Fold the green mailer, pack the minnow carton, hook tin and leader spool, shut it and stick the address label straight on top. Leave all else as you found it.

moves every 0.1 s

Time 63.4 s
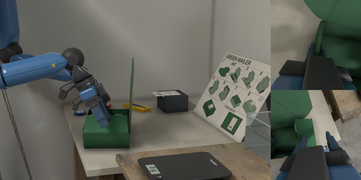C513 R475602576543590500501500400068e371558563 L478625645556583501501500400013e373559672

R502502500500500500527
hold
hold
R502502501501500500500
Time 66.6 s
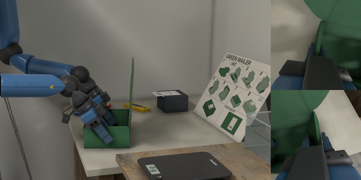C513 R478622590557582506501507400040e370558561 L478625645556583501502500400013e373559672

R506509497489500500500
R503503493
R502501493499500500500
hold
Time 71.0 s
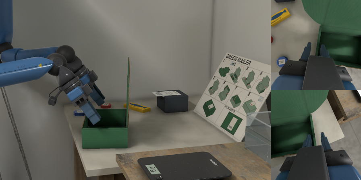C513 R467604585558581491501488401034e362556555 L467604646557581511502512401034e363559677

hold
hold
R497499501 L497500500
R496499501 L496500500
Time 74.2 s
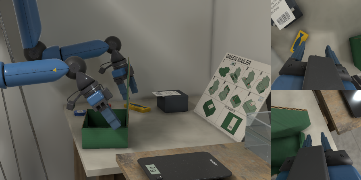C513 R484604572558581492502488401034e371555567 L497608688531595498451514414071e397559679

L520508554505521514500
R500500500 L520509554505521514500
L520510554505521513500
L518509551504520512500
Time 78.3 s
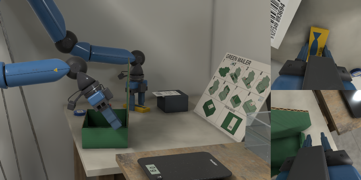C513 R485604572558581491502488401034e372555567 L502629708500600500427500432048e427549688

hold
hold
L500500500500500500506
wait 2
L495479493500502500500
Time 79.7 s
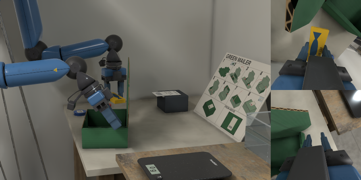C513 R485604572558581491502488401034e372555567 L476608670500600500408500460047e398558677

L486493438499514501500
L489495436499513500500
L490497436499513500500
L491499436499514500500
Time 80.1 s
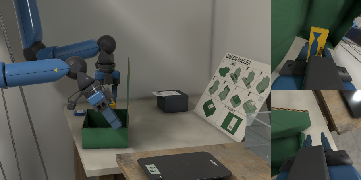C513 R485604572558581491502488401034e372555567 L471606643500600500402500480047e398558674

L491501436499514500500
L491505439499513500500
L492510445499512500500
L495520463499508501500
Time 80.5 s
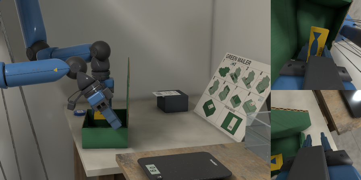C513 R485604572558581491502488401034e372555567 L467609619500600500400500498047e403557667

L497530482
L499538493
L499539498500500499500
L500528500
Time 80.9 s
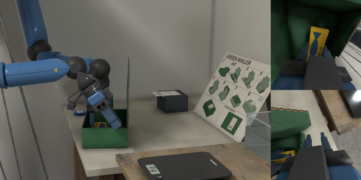C513 R485604572558581491502488401034e372555567 L467625616499600500400499499047e404557664

L500515500
L500506500
hold
hold
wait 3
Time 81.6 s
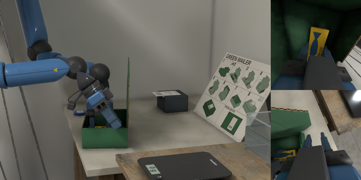C513 R485604572558581491502488401034e372555567 L467628616500600500400500499047e404557664

L500498500
hold
hold
hold
L500500500500500500511
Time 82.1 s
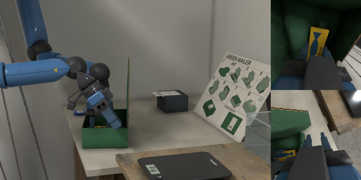C513 R485604572558581491502488401034e372555567 L467627616500600500400500499047e404557664

hold
hold
hold
hold
hold
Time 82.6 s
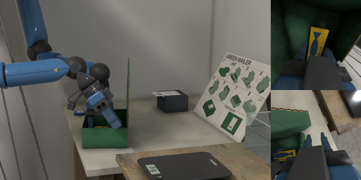C513 R485604572558581491502488401034e372555567 L467627616500600500400500499058e404557664

R502500481 L501475500
R504499465 L502450500500500500516
R503499473 L502443502
L500450509500497500500
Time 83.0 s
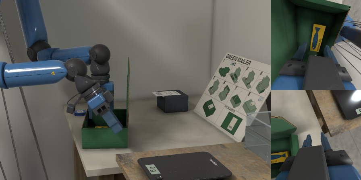C513 R486604562558581491502488401034e372555572 L468608617500600499400500498070e404557665

L498471528499490500500
L495492547498483499500
L494503557497479498500
L495505559497478498500
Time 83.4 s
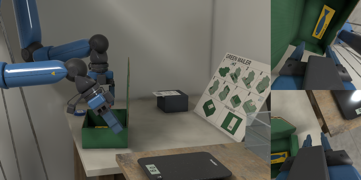C513 R486604562558581491502488401034e372555572 L466604637503600496404502473074e396559673

L497505559498479498500
L497505558498479498500
L497505557498479498500
L497505558498479498500
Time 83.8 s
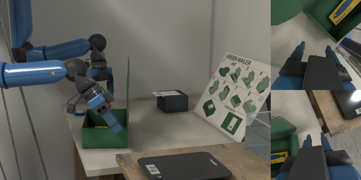C513 R486604562558581491502488401034e372555572 L466606662507599493417502444074e384559678

L497505559498478497500
L497505559499478498500
L498505559499479498500
L498506559498479498500
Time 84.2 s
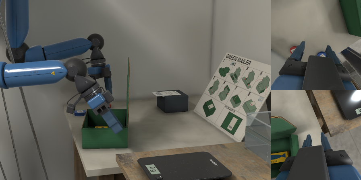C513 R486604562558581491502488401034e372555572 L465608688513599492440502420074e379559676

L497508558498479498500
L497510558498479498500
L498511558498478498500
L498512554499480498500
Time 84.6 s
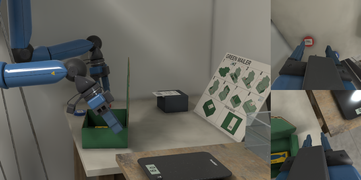C513 R486604562558581491502488401034e372555572 L464612710518598493464499407074e384559676

L498508534500488499500
L500502512
L500500501501499500500
hold
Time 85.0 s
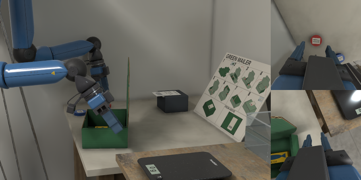C513 R486604562558581491502488401034e372555572 L464614718520598495475500403074e386559677

hold
hold
L505518499500501500495
L508535498500501499500
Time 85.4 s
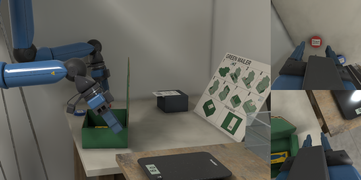C513 R486604562558581491502488401034e372555572 L465620718520598495474500403074e386559677

L507533498500500499495
L504521498
L502510499500500500500
L500503499500500500494
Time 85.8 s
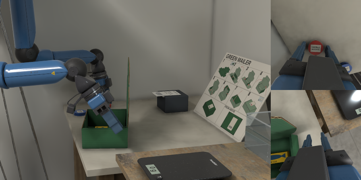C513 R486604562558581491502488401034e372555572 L467628717520598495474500403069e388559678

hold
hold
L500499500500500500495
hold
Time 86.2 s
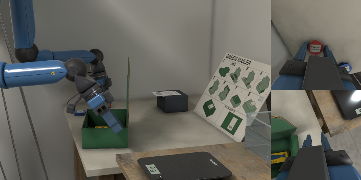C513 R486604562558581491502488401034e372555572 L467628717520598495474500403058e388559678

L500500500500500500495
hold
L500500500500500500495
hold
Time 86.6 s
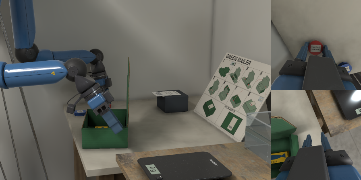C513 R486604562558581491502488401034e372555572 L467628717520598495474500403051e388559678

L500499500500500500495
hold
L500500500500500500495
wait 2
L501480492
L503462481500499500500
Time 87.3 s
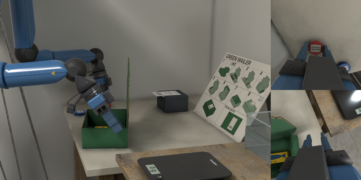C513 R486604562558581491502488401034e372555572 L467624716520598495475500403051e387559678

L507468463500497500500
L510482447499496500500
L511488439499496500500
L511489438499496500500
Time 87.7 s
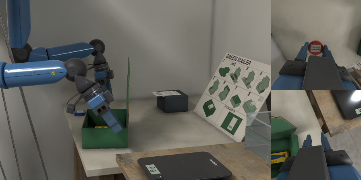C513 R486604562558581491502488401034e372555572 L471614696521598496480500402051e382559676

L511489438499496500500
L511489438499496500500
L512489438499496500500
L512488438499496500500
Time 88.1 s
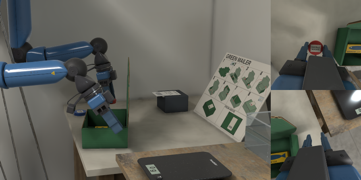C513 R486604562558581491502488401034e372555572 L475609669521598497486500401051e384559678

L511488438499496500500
L511489438499496500500
L510491437499496500500
L509494437500496500500
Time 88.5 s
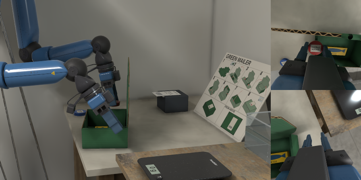C513 R486604562558581491502488401034e372555572 L479605642521598498492500400051e394559674

L508498437500496500500
L507502437499496500500
L506507440499496500500
L505512447499497500500
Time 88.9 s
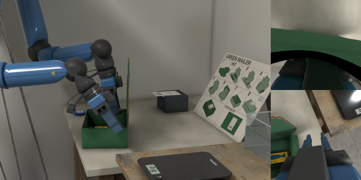C513 R486604562558581491502488401034e372555572 L482606615521598500499501400051e406556663

L503521465
L501531484
L500538495
L501539500
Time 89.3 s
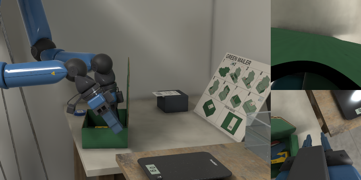C513 R486604562558581491502488401034e372555572 L482618605521598500500500400051e410554657

L501528501
L500515500
L500506500
hold
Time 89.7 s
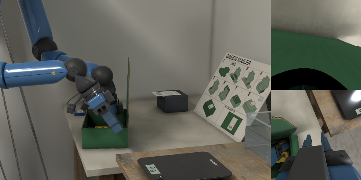C513 R486604562558581491502488401034e372555572 L483627605521598500500500400051e411553657

hold
hold
L499500500500499500511
hold
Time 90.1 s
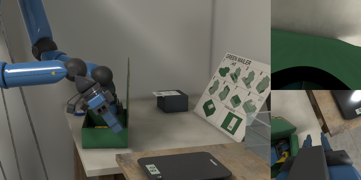C513 R486604562558581491502488401034e372555572 L482627605521598500500500400051e411553657

L500500500
hold
hold
hold
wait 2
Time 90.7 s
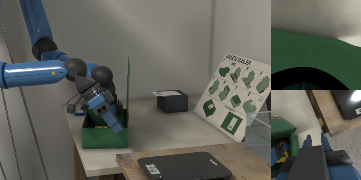C513 R486604562558581491502488401034e372555572 L482627605521598500501500400062e411553657

hold
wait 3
L498475500
L497451501500500500519
L495446504
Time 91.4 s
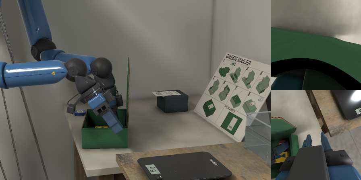C513 R486604562558581491502488401034e372555572 L482616605521598500501500400062e409554658

L492454511501498500500
L487471527501489500500
L482487542501480499500
L478497551502476498500
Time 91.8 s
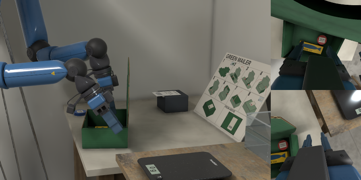C513 R486604562558581491502488401034e372555572 L477603616522598504516500401081e403557664

L477500555502475498500
L475502555502475498500
L473503553503476498500
L471504551503476498500
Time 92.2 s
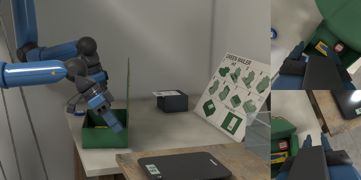C513 R486604562558581491502488401034e372555572 L466604640522596515551502414081e389559676

L469506550502475498500
L469510550502476498500
L469513549502476498500
L470513549502476498500
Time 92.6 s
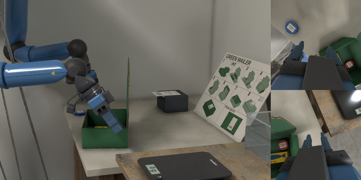C513 R486604562558581491502488401034e372555572 L453608662517595524579501439081e372558685

L470513549502476498500
L469514548503476498500
L471513544503478498500
L482508527502486499500
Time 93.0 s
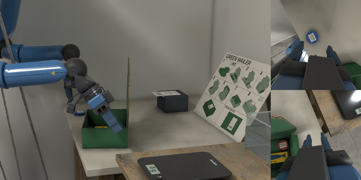C513 R486604562558581491502488401034e372555572 L442613681511594531594500467081e357554686

hold
hold
L501500500
L500503502500500500495
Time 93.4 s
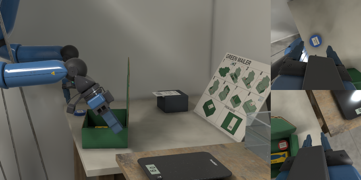C513 R486604562558581491502488401034e372555572 L439614685509594533597500474081e356553685

L499517508
L498532513500501500495
L499530512
L501520508500500500494
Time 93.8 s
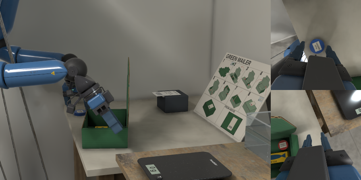C513 R486604562558581491502488401034e372555572 L438625690509594533597500474076e356554682

L502509503
L501502501
L500500500
L499500500500500500495
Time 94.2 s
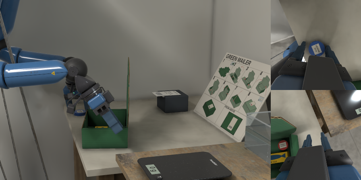C513 R486604562558581491502488401034e372555572 L439627691509594533597500474069e356554682

hold
L500499500500500500495
hold
L500500500500500500495
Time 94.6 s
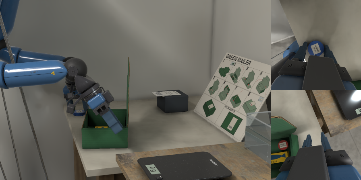C513 R486604562558581491502488401034e372555572 L439627691509594533597500474059e356554682

hold
L500500500500500500495
hold
L500500500500500500495
L500500500500500500504
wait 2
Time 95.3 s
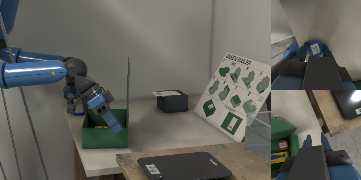C513 R486604562558581491502488401034e372555572 L439627691509594533597500474055e356554682

L505480494500504500500
L511461486500509500500
L521465473500516500500
L531479462500523500500
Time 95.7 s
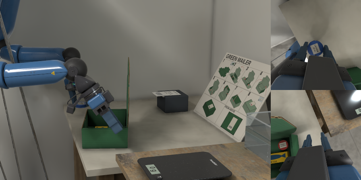C513 R486604562558581491502488401034e372555572 L442617686512594532594500465055e358554685

L535486457500527500500
L536487455499528500500
L535487455499527501500
L534487455500527500500
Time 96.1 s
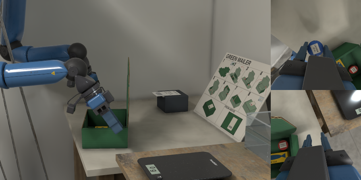C513 R486604562558581491502488401034e372555572 L459610665524594524569500427055e372558685

L534486455500527500500
L534486455499527500500
L534487455499527500500
L532491455499527500500
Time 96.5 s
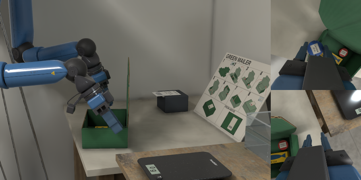C513 R486604562558581491502488401034e372555572 L473604645532594512534500406055e386559678

L527502456500527500500
L521514459500525500500
L512526473499515499500
L504535488499505499500
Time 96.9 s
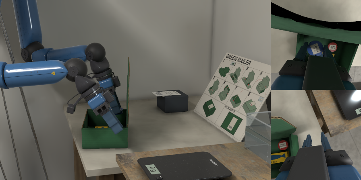C513 R486604562558581491502488401034e372555572 L482607628534594501502501400055e396559672

L500540497
L500539500
L499529501
L499516501
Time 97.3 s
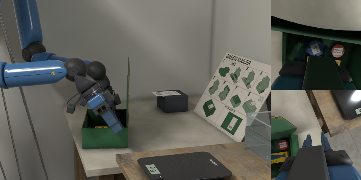C513 R486604562558581491502488401034e372555572 L483625627534594500500500400055e397558671

hold
hold
hold
L500501501
L500501501500500501511
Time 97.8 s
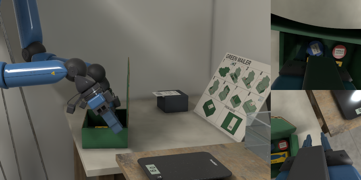C513 R486604562558581491502488401034e372555572 L483626627534594500500500400055e397558671

hold
L500501500500500500500
hold
hold
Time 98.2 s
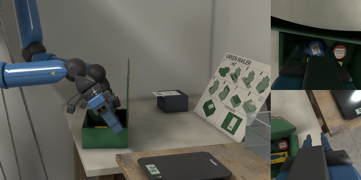C513 R486604562558581491502488401034e372555572 L483627627534594500500500400066e397558671

hold
hold
hold
L499476500
L497452500
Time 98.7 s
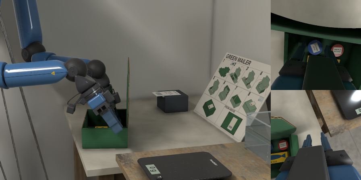C513 R486604562558581491502488401034e372555572 L483623627534594500500500400066e397558671

L496444500
L497448500
L498467500
L499488500
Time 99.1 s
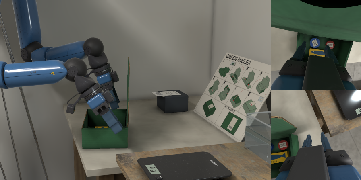C513 R486604562558581491502488401034e372555572 L481602627534594500500500400066e396559672

hold
hold
B496500500
B484498500
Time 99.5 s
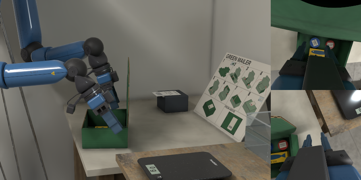C513 R485604562558581491502488401034e372555572 L481603627534594500500500400066e395559672

B468495499
B457494499
B456494499
B464495500
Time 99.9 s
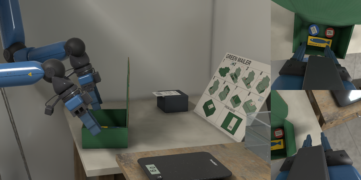C513 R466604557558581491502488401034e356555568 L462602622534594500500500400066e380559668

B479497500
hold
hold
hold
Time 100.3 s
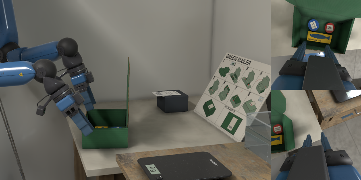C513 R465604556558581491502488401034e350555567 L460602622534594500500500400066e374559666

hold
hold
hold
hold
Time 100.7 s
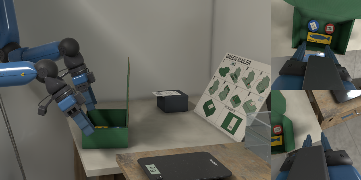C513 R464604556558581491502488401034e351555567 L459602621534594500500500400066e375559666

hold
hold
hold
R509495505502489500510 L508491510497511497478 B500500500
